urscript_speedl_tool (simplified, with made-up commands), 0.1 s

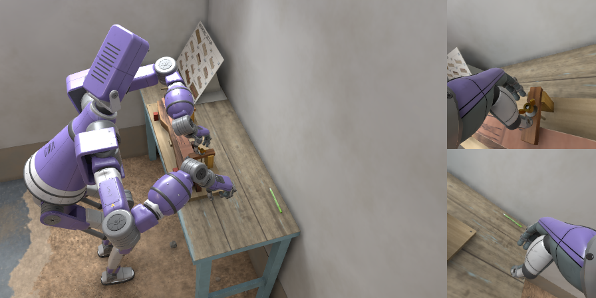R 67 1134 858, 0 100 0, 95 -1 32, 44, tips 15 17 124, 24 76 125, 6 76 125, -10 40 66. L -11 1192 1163, 0 100 0, -58 0 -81, 44, tips 15 -17 125, 24 -76 125, 6 -76 125, -10 -41 66. Base. Camera 2107, 5 72 70, 100 -7 0

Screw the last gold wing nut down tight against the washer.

right: speedl(in_tool([0.000, 0.000, 0.000, 0.00, 0.00, 0.00]), a=5)
right: rq_move(138)
right: set_thumb([0.000, 0.000, 0.000])
right: set_index([0.000, 0.000, 0.000])
right: set_middle([0.000, 0.000, 0.000])
right: set_ring([0.000, 0.000, 0.000])
left: speedl(in_tool([-0.029, -0.083, -0.006, 0.00, 0.00, 0.00]), a=5)
left: rq_move(137)
left: set_thumb([0.000, 0.000, 0.000])
left: set_index([0.000, 0.000, 0.000])
left: set_middle([0.000, 0.000, 0.000])
left: set_ring([0.000, 0.000, 0.000])
set_base([0.000, 0.000, 0.00])
